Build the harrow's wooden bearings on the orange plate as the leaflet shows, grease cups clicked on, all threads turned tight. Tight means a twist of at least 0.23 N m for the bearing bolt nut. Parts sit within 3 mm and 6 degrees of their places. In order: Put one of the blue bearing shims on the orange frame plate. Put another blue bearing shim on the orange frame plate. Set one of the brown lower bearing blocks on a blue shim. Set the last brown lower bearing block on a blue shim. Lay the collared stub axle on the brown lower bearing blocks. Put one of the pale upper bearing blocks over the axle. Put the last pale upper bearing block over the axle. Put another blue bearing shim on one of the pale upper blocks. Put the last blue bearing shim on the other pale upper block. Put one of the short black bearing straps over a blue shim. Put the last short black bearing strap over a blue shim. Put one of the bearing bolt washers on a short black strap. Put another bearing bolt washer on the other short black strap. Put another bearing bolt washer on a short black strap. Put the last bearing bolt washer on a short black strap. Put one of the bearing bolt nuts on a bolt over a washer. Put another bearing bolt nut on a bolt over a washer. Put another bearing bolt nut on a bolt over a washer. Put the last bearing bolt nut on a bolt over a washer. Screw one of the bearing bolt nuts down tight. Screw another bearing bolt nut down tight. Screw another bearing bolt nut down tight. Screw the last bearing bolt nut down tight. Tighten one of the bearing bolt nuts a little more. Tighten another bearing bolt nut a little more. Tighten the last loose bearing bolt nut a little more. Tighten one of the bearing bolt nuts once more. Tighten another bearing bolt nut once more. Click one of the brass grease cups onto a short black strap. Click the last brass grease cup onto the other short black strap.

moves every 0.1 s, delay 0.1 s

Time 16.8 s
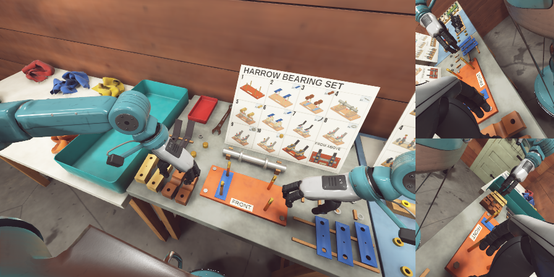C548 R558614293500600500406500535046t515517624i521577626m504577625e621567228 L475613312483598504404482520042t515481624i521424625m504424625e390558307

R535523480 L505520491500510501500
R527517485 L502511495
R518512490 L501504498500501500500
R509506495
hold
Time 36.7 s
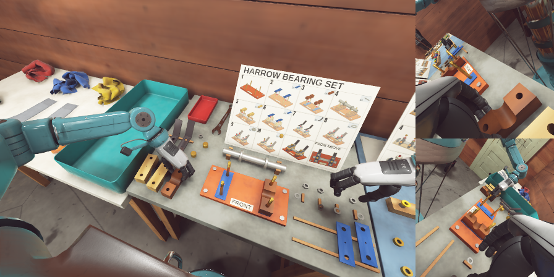C548 R584605299500600500406500535040t515519625i521574626m504574625e624561225 L471634330500600500410499543034t515479625i522430626m504431626e394567306

Lt502473493i499518495m500506497
Lt503466488i499522492m500510496
Lt503468489i499522493
Lt503468489i499523493m500511497
hold
Li500523492
hold
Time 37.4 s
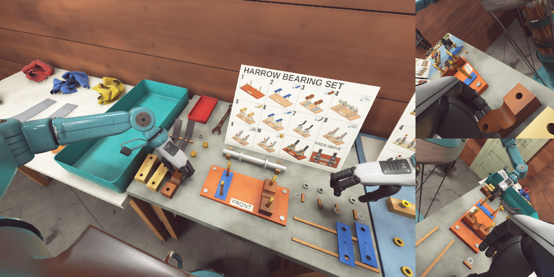C548 R584605299500600500406500535040t515519625i521574626m504574625e624561225 L471634330500600500410499543030t515477624i521432626m504431625e394567306

L500493500
L501480500
L510469500
L525464499500499500500
L538465498500498500500e520496518
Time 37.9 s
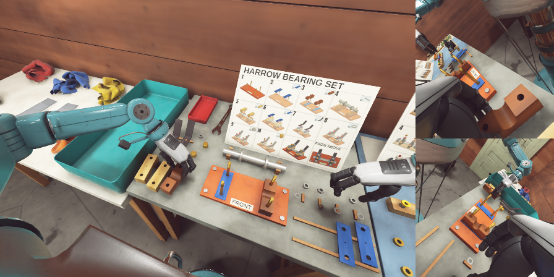C548 R585605299500600500406500535040t515519625i521574626m504574625e624561225 L474624330500600501410499543030t515477624i522432626m504431625e393565307

L544468498500497500500
L546472498500497500500
L548474497500497499500
L546479498
L543487498500498500500
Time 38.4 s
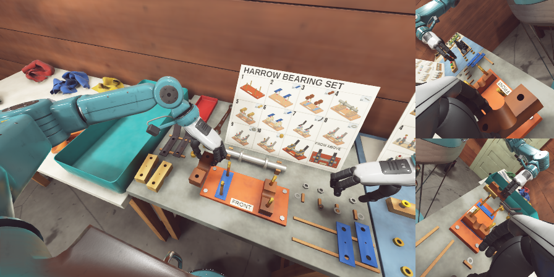C548 R584605299500600500406500535040t515519625i521574626m504574625e624561225 L498609329500600501408500539030t514477624i522433626m504431625e408565317

L536495498500498500500t505467488i498522492
L527501498
L516503499500499499500
hold
hold
